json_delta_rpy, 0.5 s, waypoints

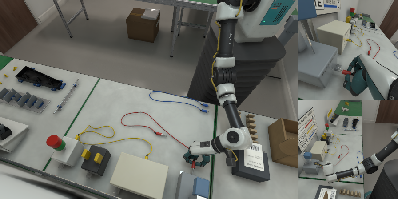R 560 -365 839, 40 -18 -90, -41 -91 0, 2, tips 17 34 106, 19 58 108, 7 44 65, -10 42 58, -22 42 52. Base. Camera 704 -566 1587, -55 3 -83, 6 100 0

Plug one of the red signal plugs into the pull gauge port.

{"arm": {"position": {"x": 10.7, "y": -3.5, "z": -0.6}, "rotation": {"roll": 0.0, "pitch": -0.1, "yaw": 0.0}, "grip": 0.00, "thumb": {"thumb_x": 1.0, "thumb_y": 3.2, "thumb_z": -1.0}, "index": {"index_x": 0.6, "index_y": -3.9, "index_z": -1.9}, "middle": {"middle_x": 0.0, "middle_y": 0.0, "middle_z": 0.1}, "ring": {"ring_x": -0.1, "ring_y": 0.0, "ring_z": 0.1}, "little": {"little_x": 0.3, "little_y": 0.0, "little_z": 0.0}}, "base": {"forward": 0.0, "left": -0.1, "turn_left": 0.0}}
